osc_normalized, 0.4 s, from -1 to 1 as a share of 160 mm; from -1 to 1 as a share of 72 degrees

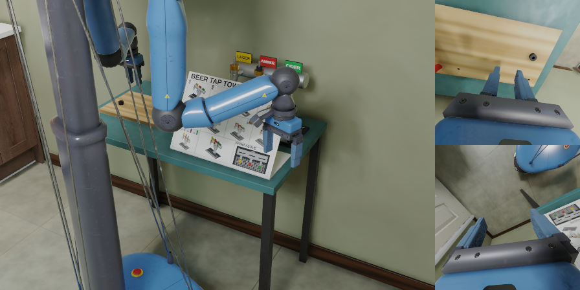R 289 -401 241, 1 -1 -100, 0 100 -1, 94. L 383 538 137, 7 2 -100, -34 94 -1, 33. Base. Camera -616 -1202 969, 55 66 -50, 76 -64 -1

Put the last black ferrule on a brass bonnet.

[0.000, 0.000, 0.000, 0.000, 0.000, 0.000, -1.00, -0.168, 0.306, -0.253, -0.015, 0.039, 0.005, 0.29, 0.000, 0.000, 0.000]
